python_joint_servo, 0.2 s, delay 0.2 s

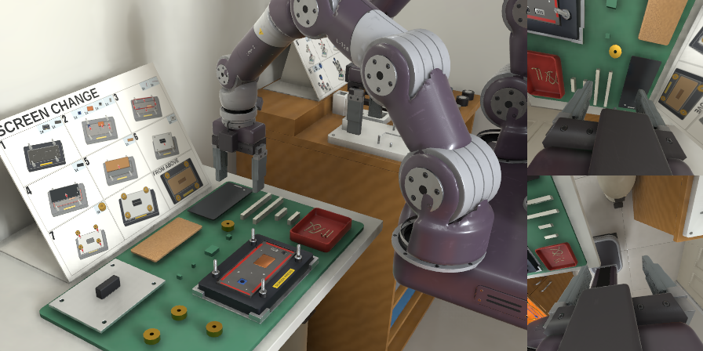R joints 0 -1 21 120 0 40 1, 345 -188 177, 0 0 -100, 0 -100 0, 94. L joints -18 36 21 76 -1 48 108, 503 46 93, -1 1 -100, 100 0 -1, 78. Torso joints 687. Base. Camera -127 947 682, 47 -75 -47, -84 -54 1
right.servo_j([-0.007, -0.017, 0.365, 2.099, -0.003, 0.693, 0.009])
right.gripper.move(0.094)
left.servo_j([-0.315, 0.631, 0.361, 1.329, -0.009, 0.832, 1.893])
left.gripper.move(0.078)
torso.move(0.687)
base.move(0.000, 0.000, 0.000)

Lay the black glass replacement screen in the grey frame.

right.servo_j([-0.006, -0.050, 0.436, 2.063, -0.001, 0.694, 0.007])
left.servo_j([-0.350, 0.952, 0.134, 1.090, -0.009, 0.966, 1.920])
torso.move(0.691)
